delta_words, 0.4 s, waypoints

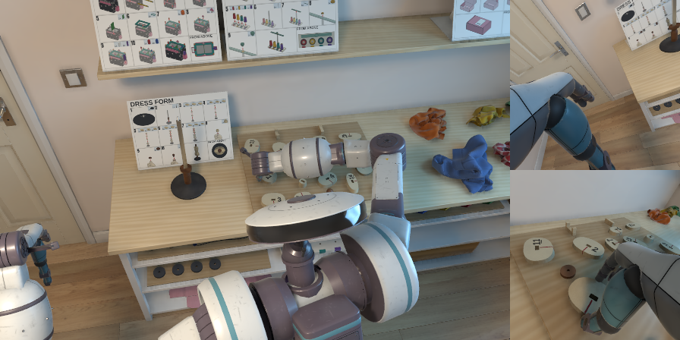R 67 1319 1224, -19 95 23, 73 -2 68, 45, tips 21 13 153, 22 101 155, 9 56 78. L -581 1045 634, 0 100 0, 38 0 -92, 119, tips 22 14 152, 30 -130 154, 6 -130 154. Base. Camera 2150, 1 73 68, 100 -1 0

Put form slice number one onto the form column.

R left 1 away 1 ccw 14 tipleft 1 close 15t501515499i501485499m500500500 L right 0 tipaway 0 B500500500
